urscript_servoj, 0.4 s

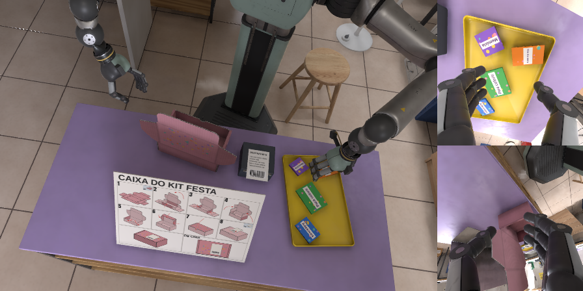R joints 101 63 -108 99 -62 25 -30, 527 -279 1001, 2 47 -88, -94 30 14, 49, tips 0 -34 145, 23 32 147, 0 32 147, -23 32 147. L joints 84 74 -94 105 -81 -4 64, 448 438 928, 0 -1 -100, -55 83 0, 85, tips 0 52 145, 23 -51 147, 0 -51 147, -23 -51 147. Torso joints 787. Base. Camera 1018 170 1899, -44 -10 -89, -42 90 10
servoj([1.7597, 1.1053, -1.8927, 1.7322, -1.0810, 0.4343, -0.5292]) # right
rq_move(157) # right
set_thumb([0.000, -0.034, 0.145]) # right
set_index([0.023, 0.032, 0.147]) # right
set_middle([0.000, 0.032, 0.147]) # right
set_ring([-0.023, 0.032, 0.147]) # right
servoj([1.4653, 1.2919, -1.6378, 1.8300, -1.4109, -0.0672, 1.1203]) # left
rq_move(83) # left
set_thumb([0.000, 0.052, 0.145]) # left
set_index([0.023, -0.051, 0.147]) # left
set_middle([0.000, -0.051, 0.147]) # left
set_ring([-0.023, -0.051, 0.147]) # left
set_torso([0.787])
set_base([0.000, 0.000, 0.0000])

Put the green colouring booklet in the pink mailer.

servoj([1.7651, 1.1112, -1.8903, 1.7417, -1.0853, 0.4337, -0.5258]) # right
servoj([1.4750, 1.1055, -1.7025, 1.5487, -1.3276, -0.0411, 1.3649]) # left
rq_move(81) # left
set_thumb([0.000, 0.053, 0.145]) # left
set_torso([0.785])
